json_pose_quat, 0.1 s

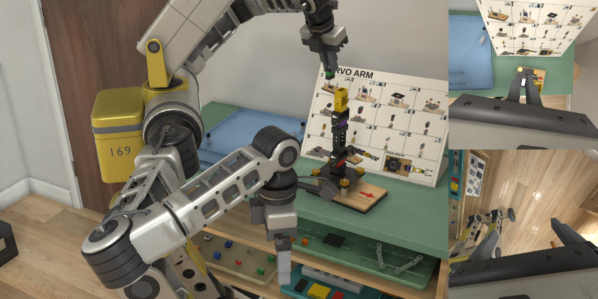R 219 -409 249, 0 0 -100, 0 -100 0, 110. L 467 210 359, 28 24 -93, 64 -76 -1, 12. Base. Camera 94 -1193 876, 5 88 -46, 99 -9 -6
{"right": {"position": [0.219, -0.409, 0.249], "rotation": [0.001, 1.000, 0.000, 0.000], "gripper": 0.110}, "left": {"position": [0.467, 0.210, 0.359], "rotation": [0.069, -0.923, -0.336, -0.175], "gripper": 0.012}, "base": [0.000, 0.000, 0.000]}

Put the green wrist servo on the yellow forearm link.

{"right": {"rotation": [0.000, 1.000, 0.000, 0.000]}, "left": {"position": [0.480, 0.175, 0.369], "rotation": [0.066, -0.916, -0.353, -0.177], "gripper": 0.000}}
